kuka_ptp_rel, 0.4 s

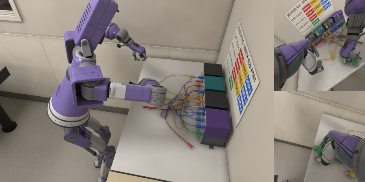R joints 104 23 -121 108 -139 23 -110, 367 83 0, -26 21 -94, 62 78 0, 4, tips 19 32 106, 18 60 108, 7 44 66, -10 41 58. L joints 105 81 -89 133 70 -41 22, 429 188 188, 14 -12 -98, -77 60 -19, 7, tips 17 -31 106, 18 -63 108, 6 -43 74, -10 -40 66. Torso joints 468. Base. Camera 49 -946 1041, 21 69 -69, 95 -31 -3

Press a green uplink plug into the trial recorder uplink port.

R: PTP_REL {A1 4.99, A2 5.60, A3 5.90, A4 10.61, A5 1.65, A6 10.66, A7 6.86}
R: GRIP(0.0)
R: SET_middle({middle_x 0.0, middle_y 0.5, middle_z -1.6})
R: SET_ring({ring_x 0.0, ring_y 1.6, ring_z -1.5})
L: PTP_REL {A1 0.01, A2 -0.03, A3 0.00, A4 0.04, A5 -0.07, A6 -0.04, A7 0.09}
